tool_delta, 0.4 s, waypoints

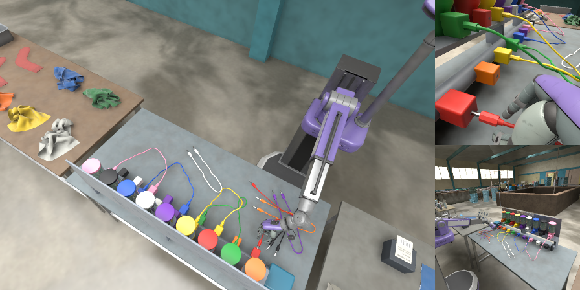R 299 1256 287, -27 84 -47, -87 -1 50, 5, tips 16 30 122, 16 66 123, 6 35 84, -8 31 76, -18 31 68. Base. Camera 1309, 5 83 56, 100 -6 0

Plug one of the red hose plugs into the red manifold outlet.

R500500500500501500495t498505500i501494499m500501502r500500501l500501502 B500500500
